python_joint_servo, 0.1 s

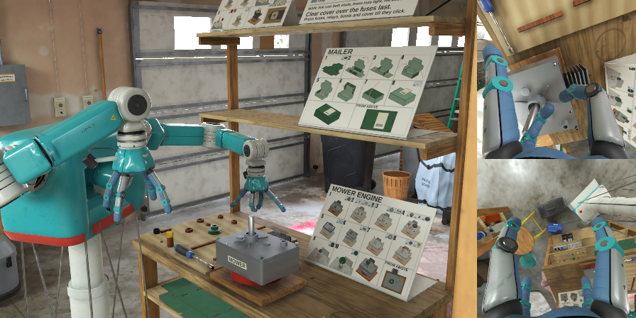R joints 73 75 -39 111 107 -113 -33, 388 -325 443, 0 1 -100, 0 100 1, 126, tips 0 -73 123, 72 0 123, 0 72 123, -72 0 123. L joints 55 69 -55 102 83 -88 -51, 451 354 222, 0 0 -100, 8 100 0, 15, tips 0 14 111, 93 0 111, 0 -14 111, -96 0 108. Torso joints 639. Base. Camera 906 -1187 751, -31 93 -21, 95 32 -2
right.servo_j([1.276, 1.309, -0.680, 1.939, 1.861, -1.970, -0.578])
right.gripper.move(0.126)
right.move_thumb(0.000, -0.073, 0.123)
right.move_index(0.072, 0.000, 0.123)
right.move_middle(0.000, 0.072, 0.123)
right.move_ring(-0.072, 0.000, 0.123)
left.servo_j([0.958, 1.196, -0.959, 1.788, 1.445, -1.541, -0.888])
left.gripper.move(0.015)
left.move_thumb(0.000, 0.014, 0.111)
left.move_index(0.093, 0.000, 0.111)
left.move_middle(0.000, -0.014, 0.111)
left.move_ring(-0.096, 0.000, 0.108)
torso.move(0.639)
base.move(0.000, 0.000, 0.000)

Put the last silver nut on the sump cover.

right.servo_j([1.277, 1.309, -0.679, 1.939, 1.861, -1.971, -0.577])
left.servo_j([0.843, 1.367, -0.975, 1.931, 1.459, -1.417, -1.144])
left.move_index(0.096, 0.000, 0.108)
